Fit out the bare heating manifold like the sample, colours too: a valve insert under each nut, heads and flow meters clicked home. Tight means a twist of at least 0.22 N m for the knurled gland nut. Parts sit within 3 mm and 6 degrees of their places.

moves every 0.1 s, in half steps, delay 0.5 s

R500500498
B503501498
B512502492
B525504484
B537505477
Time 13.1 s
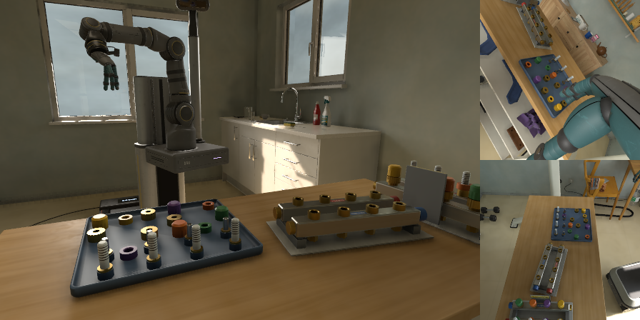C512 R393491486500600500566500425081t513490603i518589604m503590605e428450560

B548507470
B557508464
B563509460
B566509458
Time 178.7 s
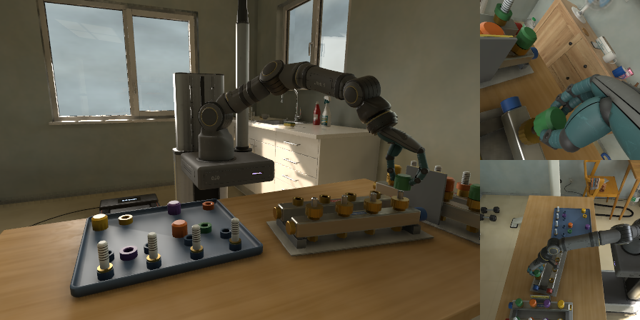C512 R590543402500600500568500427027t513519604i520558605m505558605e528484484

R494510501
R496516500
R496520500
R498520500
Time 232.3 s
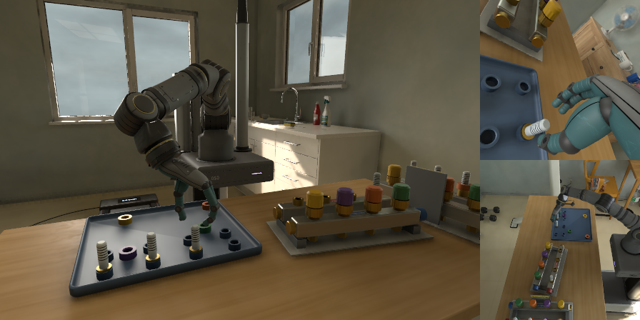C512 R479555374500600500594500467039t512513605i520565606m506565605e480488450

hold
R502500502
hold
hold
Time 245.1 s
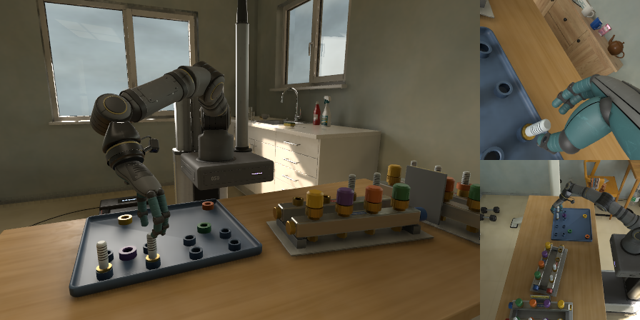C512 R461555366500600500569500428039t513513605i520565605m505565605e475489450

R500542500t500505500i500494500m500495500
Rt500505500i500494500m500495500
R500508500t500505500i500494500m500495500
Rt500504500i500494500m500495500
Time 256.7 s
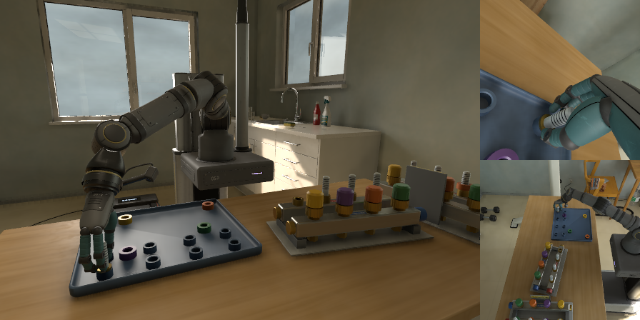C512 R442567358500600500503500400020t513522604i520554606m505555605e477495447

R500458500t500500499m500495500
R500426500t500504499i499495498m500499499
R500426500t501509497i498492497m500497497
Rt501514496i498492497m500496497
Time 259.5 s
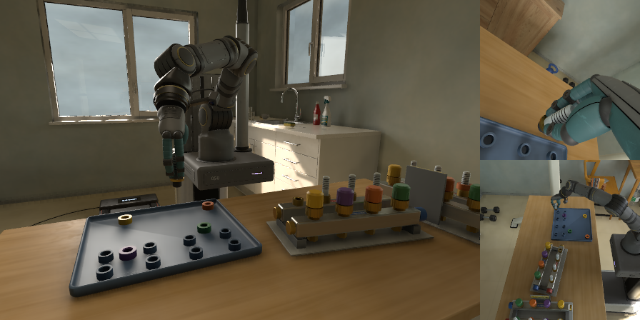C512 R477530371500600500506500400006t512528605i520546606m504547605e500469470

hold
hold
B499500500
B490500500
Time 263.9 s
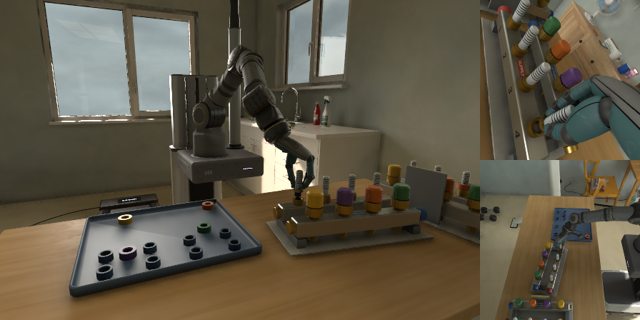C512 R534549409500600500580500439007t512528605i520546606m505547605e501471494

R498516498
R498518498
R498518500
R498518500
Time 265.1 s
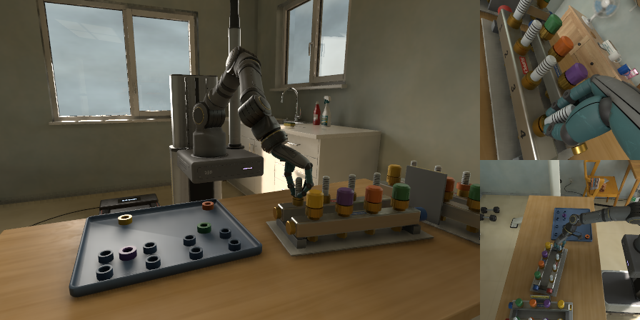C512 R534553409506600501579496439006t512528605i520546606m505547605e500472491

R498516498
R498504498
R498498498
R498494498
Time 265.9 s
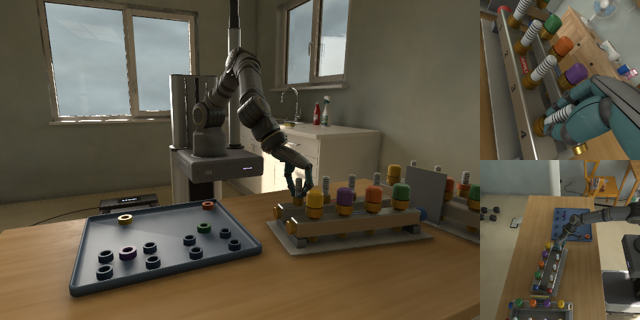C512 R534554409506600501579496439006t513527605i520546606m505547605e500473490

R498490498t500504499i499497499m500498499
R498464498t500499500i500501500m500501500
R496434498t500499500i500501500m500501500e498482520
R490404499t500499500i500502500m500502500
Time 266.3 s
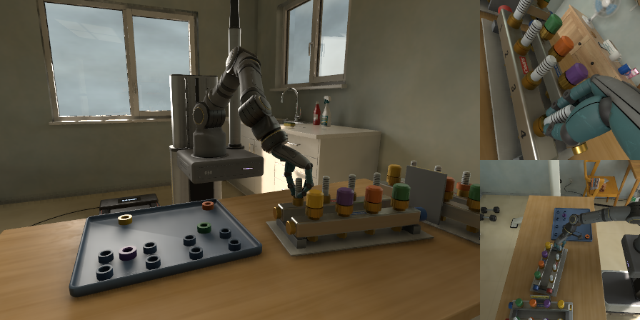C512 R534553409506600501579496439007t513527605i521547606m505547605e500472491

R478394498500502500500t500498499i499502499m500503500
R443414492500506500500t500495500i500506499m500506500
R404446488502510502500t500490500i499513499m500512500
R376482483502514502500t500486500i500516499m500516500
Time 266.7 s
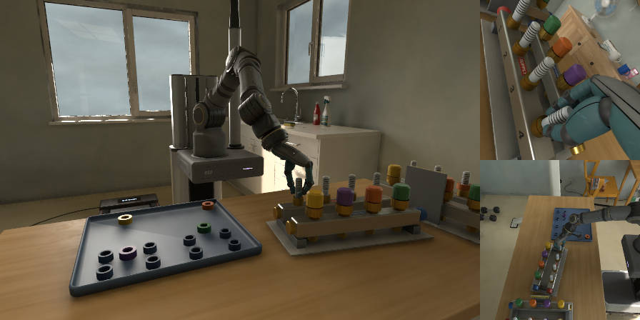C512 R534549408506600501579496439010t512525605i521549607m505548605e499471492

R365502482500516504500t500487500i499515500m500515501e469488491
R363520482500518504500t500492500i500509500m500510500e472496485
R367534481500520504500e476502480
R371550481500520504500e477510472
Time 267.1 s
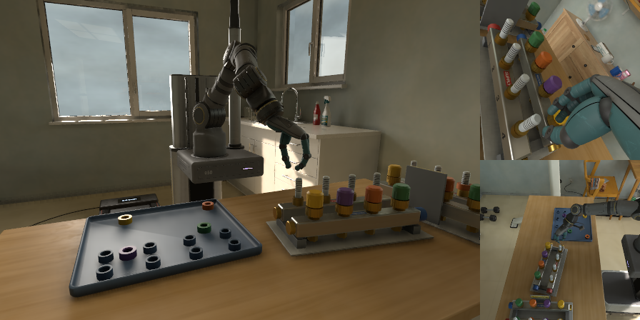C512 R527535408505600501578496437020t512521605i521555606m505554605e496466496

R378564482500520504500
R390580485500520504500
R402594488500518504500
R425604490500516504500
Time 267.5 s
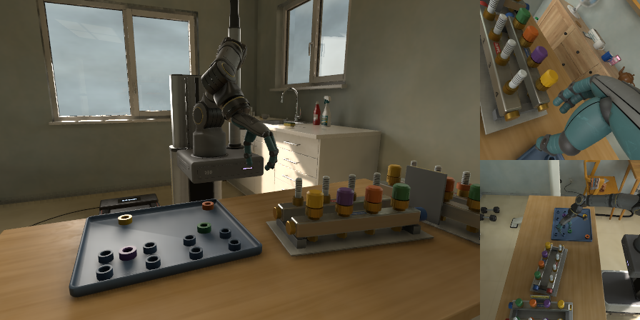C512 R505537405504600501572498430046t512510605i520569605m505568605e491465494

R443606494498514504500
R467596495498512502500
R482576498498510502500e503532472
R494546499
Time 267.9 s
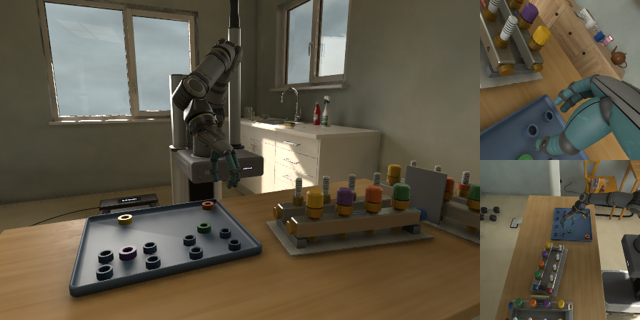C512 R489546402502600501564499424047t512509605i520569605m505569605e488467489

R496524500
hold
hold
hold
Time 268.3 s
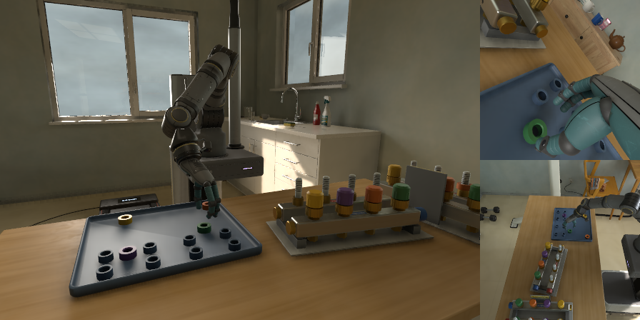C512 R480563401501600500558500419047t512509605i520569605m505569605e486472482

R500498500
hold
hold
R502498500
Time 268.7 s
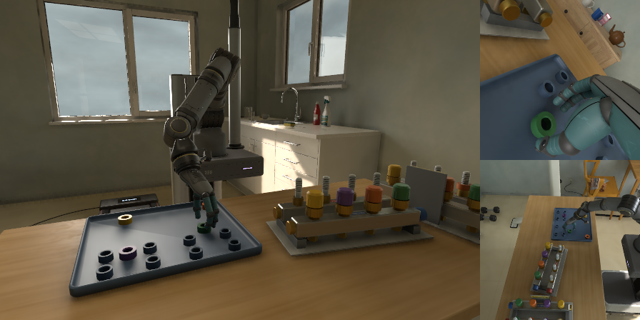C512 R479567401500600500557500418047t512509605i520569605m505569605e486475480

hold
hold
hold
R500516500t500504500i500497500m500498500
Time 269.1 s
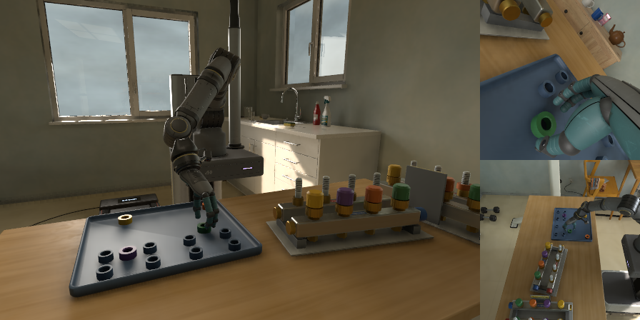C512 R479567401500600500557500418047t512509605i520569605m505569605e486475480

R500530500t500506500i500495500m500495500
R500530500i500495500
R500518498t500505500i500495500m500495500
Rt500504500i500495500m500495500
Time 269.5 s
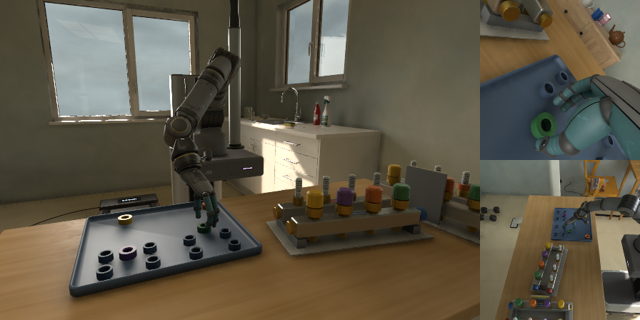C512 R479567401500600500557500418047t512509605i520569605m505569605e487475480

Rt500504500i500494500
Rt500505500i500494500m500496500
Rt500505500i500494500m500496500
Rt500501500i500499500m500496500
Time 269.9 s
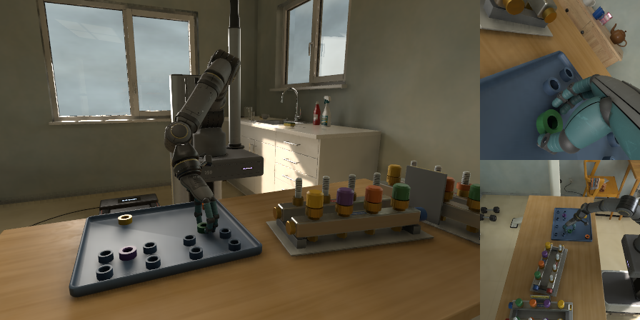C512 R479571401500600500557500418038t512514605i520565605m505565605e486477479

R500494500t500502499i500498499m501500500
R500470500t501508498i499496499m500499499
R500446500t501514497i499494499m500497499
R500448500t502516496i499492498m500494498
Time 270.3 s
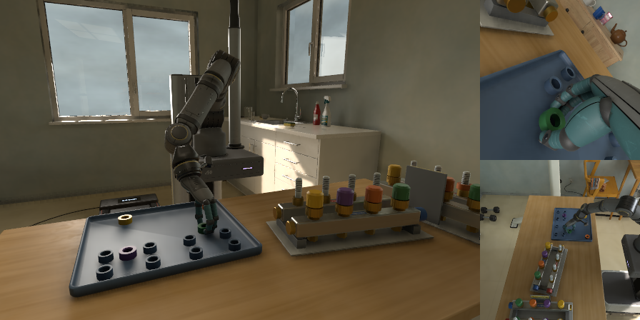C512 R479571401500600500557500418029t512518605i520559606m505560605e486477478

R500466500502500500500t502514497
Rm500493498
hold
hold
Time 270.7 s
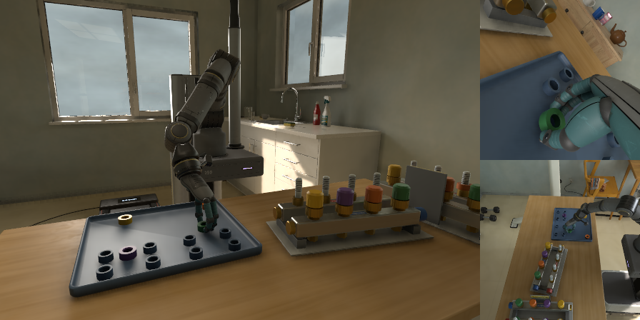C512 R480568401500600500557500418026t512520604i520558606m505559605e486475480

hold
hold
hold
R500502500
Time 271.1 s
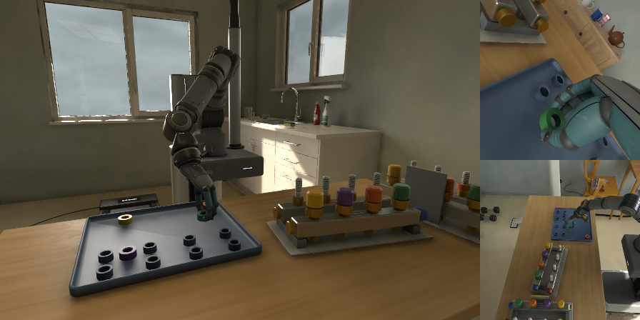C512 R480564401500600500557500418025t512520604i521557605m505559605e486473481

hold
hold
hold
hold
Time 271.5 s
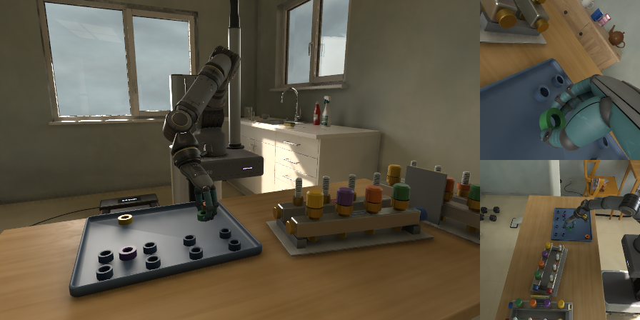C512 R480564401500600501557500418025t513520604i521557605m505559605e486473481

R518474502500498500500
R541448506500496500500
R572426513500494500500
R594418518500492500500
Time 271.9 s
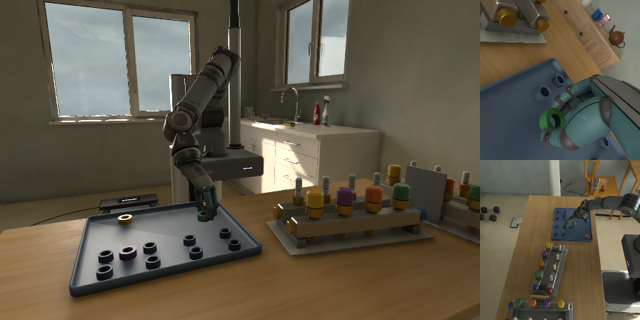C512 R480564401500600501557500418025t513520604i521557605m505559605e486474481

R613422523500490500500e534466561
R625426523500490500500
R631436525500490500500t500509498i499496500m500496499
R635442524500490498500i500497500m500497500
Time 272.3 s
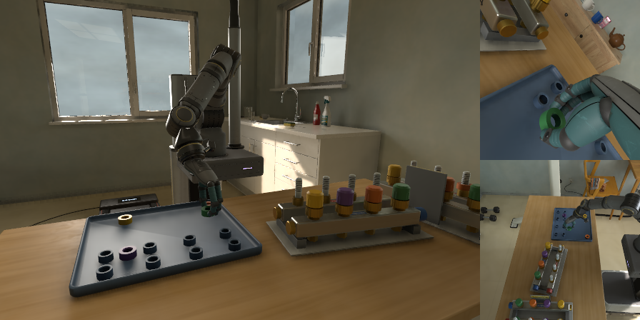C512 R485558402500600500558500419025t513520604i521557605m505559605e488470485

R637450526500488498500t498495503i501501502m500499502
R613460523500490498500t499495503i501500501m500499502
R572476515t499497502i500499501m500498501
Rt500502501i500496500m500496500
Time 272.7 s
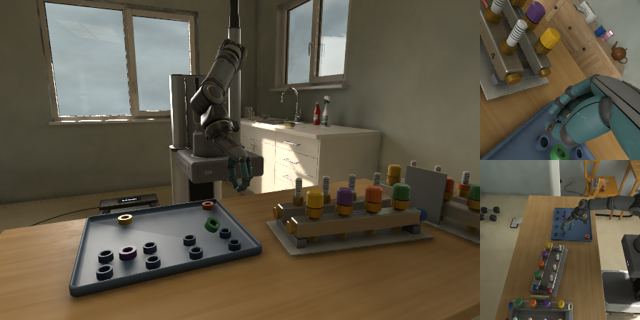C512 R504546406500600500562500422006t514533602i519550604m505553603e493465494

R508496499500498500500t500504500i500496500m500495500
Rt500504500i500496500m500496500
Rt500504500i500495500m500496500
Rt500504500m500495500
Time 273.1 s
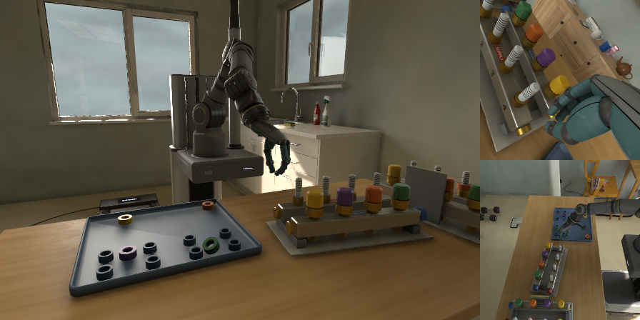C512 R523539409500600500567500425008t513530604i520549605m505551605e497464500

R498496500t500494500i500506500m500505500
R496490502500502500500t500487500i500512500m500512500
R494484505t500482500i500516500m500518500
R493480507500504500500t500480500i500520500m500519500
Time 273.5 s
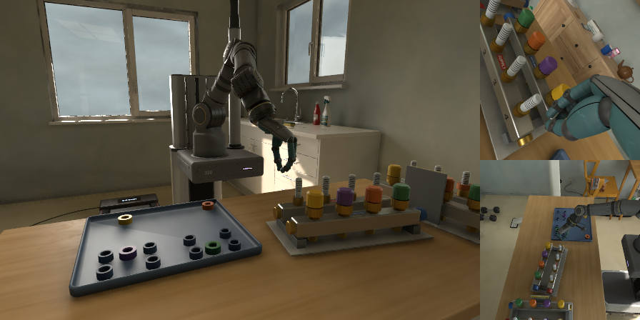C512 R524539409500600500567500426000t513534604i520545605m505546605e497464500

R491478507500504500500t500485500i500516500m500515500
R490478505500504500500m500509500
R490478505500504500500
R490480505
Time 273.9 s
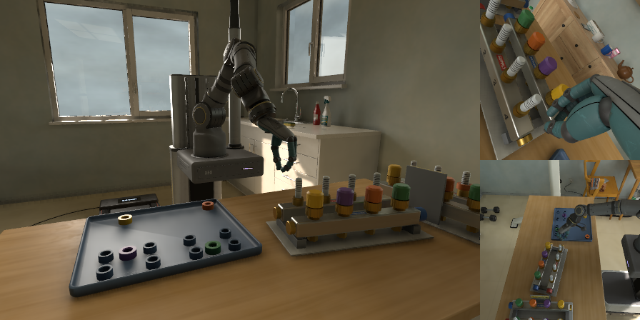C512 R524538410500600500567500426011t513528605i520550605m505552605e497464500

R491484507500504500500t500499500
R491492509
R489494509
R489496509500502500500
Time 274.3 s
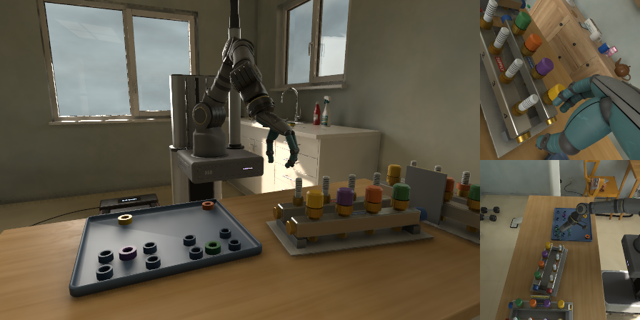C512 R523534411500600500565500424046t513511605i520568605m505569605e496462502

R489496509
R489498509500502500500
R491498507
hold
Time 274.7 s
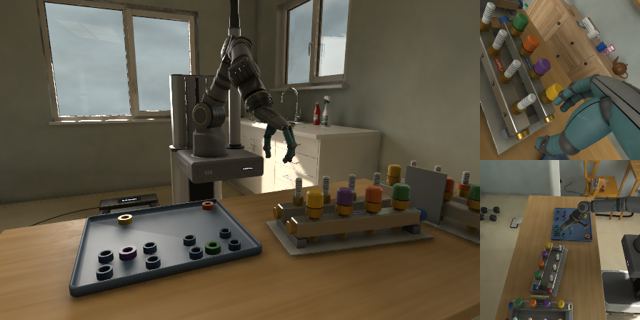C512 R521532412500600500564500423047t513510605i520569605m505569605e495461504

hold
R498500500
hold
hold
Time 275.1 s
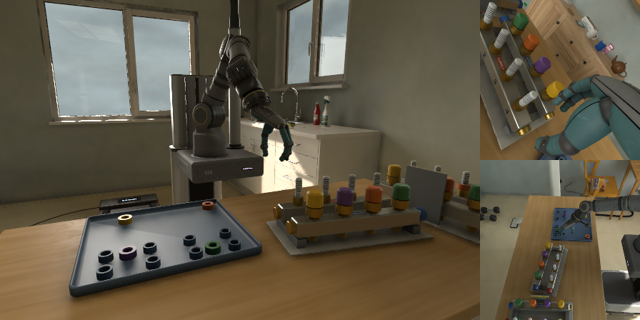C512 R520532414500600500563500423047t513509605i520569605m505569605e494460506

hold
hold
B505495500
B515486500
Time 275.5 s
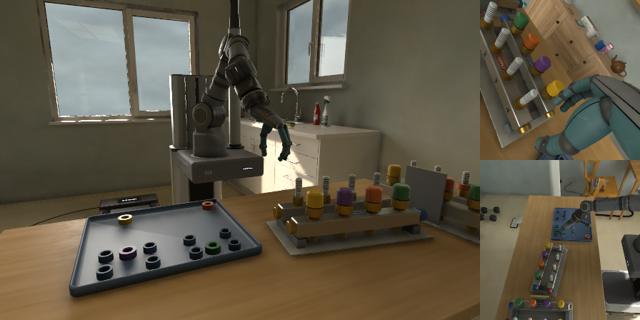C512 R519532414500600500563500422047t513509605i520569605m505569605e493459506

B528474500
B536466500
B538464500
B534468500
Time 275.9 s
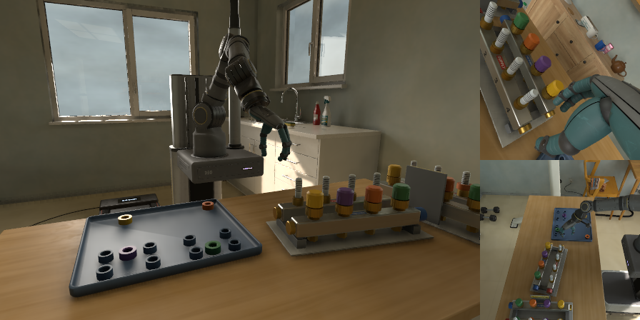C512 R519532414500600500563500422047t513509605i520569605m505569605e493459505

B526476500
B514488500
hold
hold
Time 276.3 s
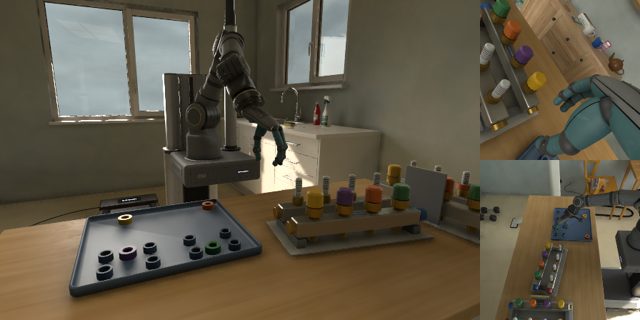C512 R514532399500600500563500422047t513509605i520569605m505569605e489459494

hold
hold
hold
hold
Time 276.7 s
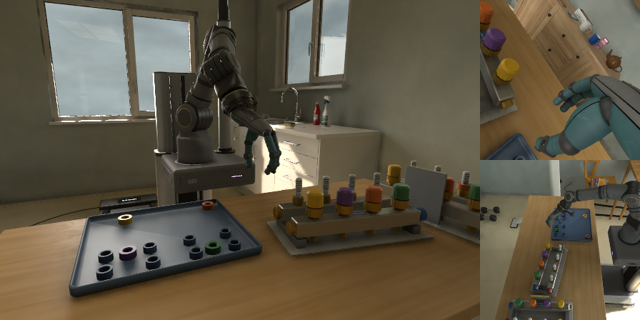C512 R510532387500600500563500422047t513509605i520569605m505569605e484459479

R477496490500494500500t500502500i500498500m500498500
R452498481500488500500i500499500m500499500
R424516470500478500500t500506500i500497500m500497500
R412540465500470500500t500502500
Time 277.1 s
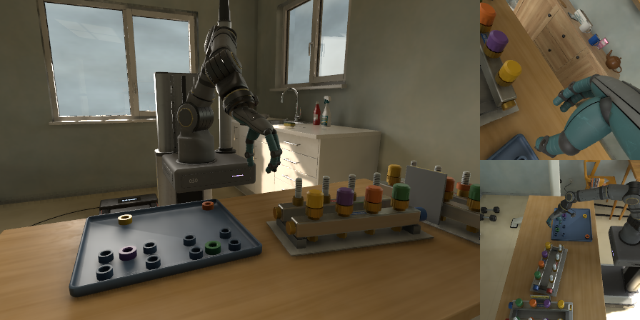C512 R510532388500600500563500422047t513509605i520569605m505569605e484459480

R414568467500464500500t500502500
R423588470500460500500t500507499i499496499m500496499
R439604476500458500500t500501500i500499500m500499500
R454614481500458500500t500506499i500496499m500497499e489566417
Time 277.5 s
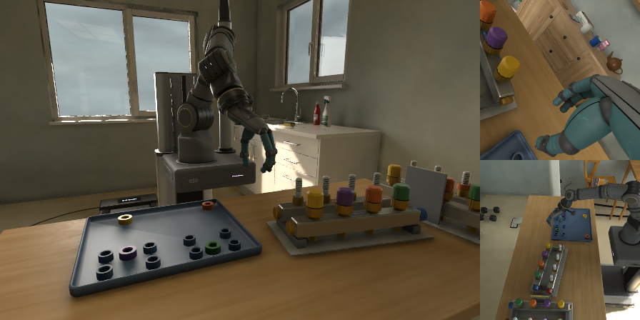C512 R504532386500600500567500426044t513511605i520568605m505568605e482460477

R469614487500462498500t500498500i500500501m500500501e492568424
R479608492500468498500
R488590497500476500500i500501500
R494568499500484500500
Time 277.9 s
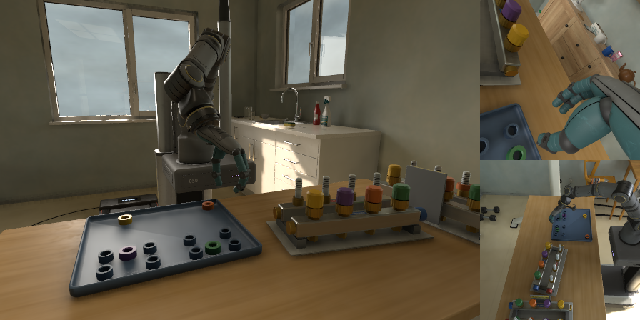C512 R492544381500600500581500442035t513517604i520564605m505564605e479466464

R498540500
R500520500500496500500
hold
hold
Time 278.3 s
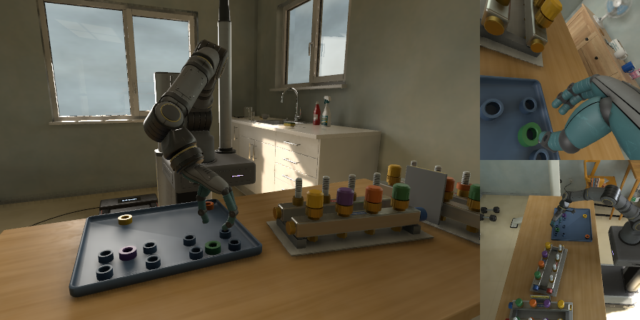C512 R488560379500600500590500457036t513516604i520564606m505564606e478474455

hold
R496502500
R494506501
R494516501
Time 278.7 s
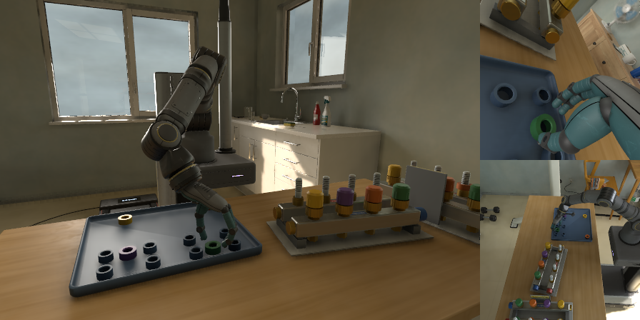C512 R487567379500600500592500462037t513515604i520564605m505564606e477479451

R496524500
R498522500
hold
hold
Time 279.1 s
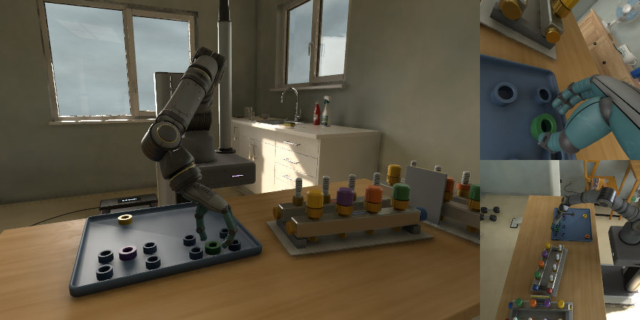C512 R487568379500600500593500462037t513515604i520564605m505564606e477479451

hold
hold
R500500500t500505500i500496500m500494499
hold
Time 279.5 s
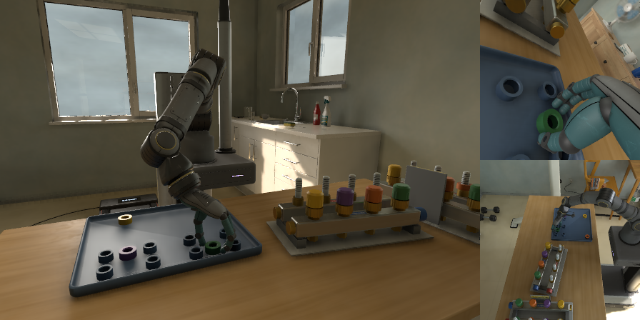C512 R487571379500600500592500462037t513515604i520564605m505564606e477481449

Ri500496500
Rt500504500i500496500m500495500
Rt500499500i500496500m500501500
Ri500498500m500501500
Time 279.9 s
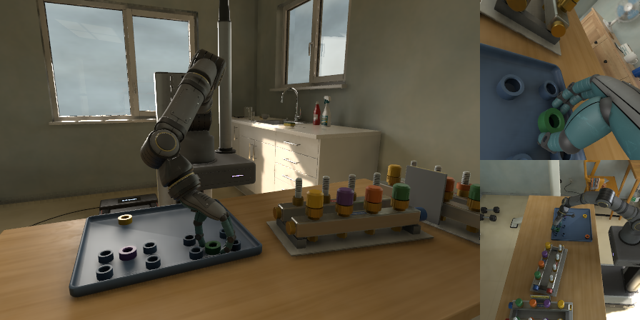C512 R487571379500600500592500462037t513515604i520564605m505564606e477481449

Rt500505499m500498499
Rt501511498i499498500m500495499
Rt501509498i499499499m500496499
Rt500506499
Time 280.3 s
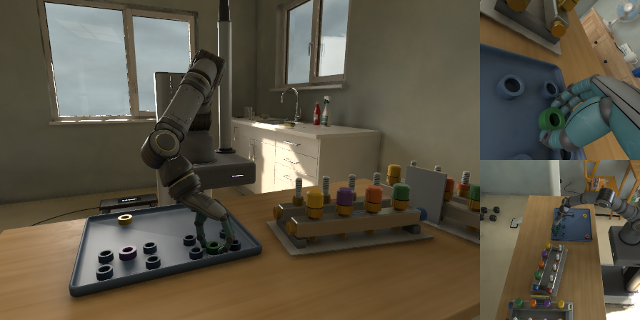C512 R487571379500600500592500462028t513518605i520559605m505559605e477481449

R500484500t500507499i500497499
R500456500t500508499i500496500m500496499
R498444500
R498456500t500509498i499495499m500495498
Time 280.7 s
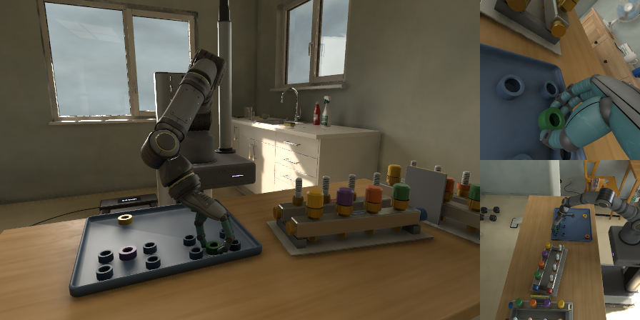C512 R487571379500600500592500462027t513520604i520559605m505559605e477481449

Rt500510498i499494499m500494499
R500492500
hold
Rm500494498
